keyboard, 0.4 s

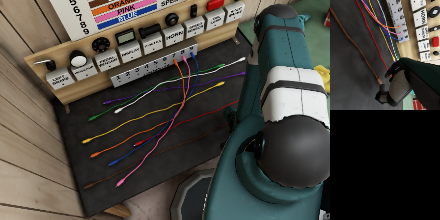R 254 966 421, 42 89 16, -35 -1 94, 12, tips 18 28 107, 17 67 108, 6 43 74. Base. Camera 990, -4 90 44, 100 4 0

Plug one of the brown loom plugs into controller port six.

> a3 f22 w6 q1
